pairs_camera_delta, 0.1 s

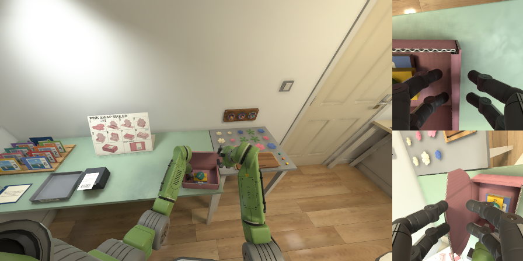R 138 141 694, -15 22 96, -10 97 -24, 24, tips 18 -20 147, 18 20 147, -18 20 146, -18 -19 147. L -79 286 826, -5 68 73, -100 -8 1, 34, tips 18 21 146, 18 -29 147, -18 -20 146, -18 21 147. Base. Camera 799, 0 -76 -66

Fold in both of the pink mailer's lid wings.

R: position x=+36 y=+4 z=+13 rotation rx=-14.1 ry=-7.9 rz=+3.8 grip=+1 thumb thumb_x=+0 thumb_y=+0 thumb_z=+0 index index_x=+0 index_y=+0 index_z=+0 middle middle_x=+0 middle_y=+1 middle_z=+0 ring ring_x=+0 ring_y=+0 ring_z=+0 | L: position x=-3 y=-29 z=-26 rotation rx=+2.9 ry=+3.0 rz=+1.9 grip=-7 thumb thumb_x=+0 thumb_y=+0 thumb_z=+0 index index_x=+0 index_y=+7 index_z=+0 middle middle_x=+0 middle_y=-1 middle_z=+0 ring ring_x=+0 ring_y=+1 ring_z=+0 | base forward=+0 left=+0 turn_left=+0.0
